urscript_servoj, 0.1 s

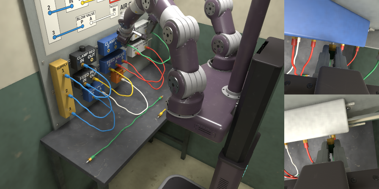R joints 20 32 2 98 20 27 -37, 551 -333 1129, 41 1 -91, 1 -100 -1, 13. L joints -25 23 32 75 43 20 -4, 551 -103 1128, 41 -46 -79, 1 -86 50, 13. Torso joints 816. Base. Camera -219 857 1693, 45 -67 -59, -81 -58 3
servoj([0.3489, 0.5572, 0.0367, 1.7035, 0.3441, 0.4727, -0.6373]) # right
rq_move(220) # right
servoj([-0.4407, 0.4018, 0.5519, 1.3038, 0.7536, 0.3549, -0.0761]) # left
rq_move(220) # left
set_torso([0.816])
set_base([0.000, 0.000, 0.0000])

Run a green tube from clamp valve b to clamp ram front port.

servoj([0.3474, 0.5610, 0.0363, 1.6983, 0.3475, 0.4660, -0.6365]) # right
rq_move(255) # right
servoj([-0.4384, 0.4139, 0.5489, 1.2935, 0.7519, 0.3512, -0.0741]) # left
rq_move(255) # left
